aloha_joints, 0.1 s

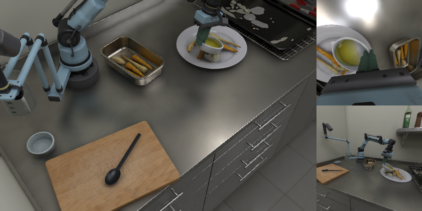R joints -13 47 101 -6 103 -117, 472 88 127, -19 -16 -97, -74 -62 25, 4. Camera 404 -938 942, -6 65 -76, 100 8 -1
[-0.233, 0.814, 1.761, -0.110, 1.798, -2.050, 0.05]

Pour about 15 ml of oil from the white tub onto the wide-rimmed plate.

[-0.246, 0.875, 1.705, -0.139, 1.848, -2.042, 0.00]
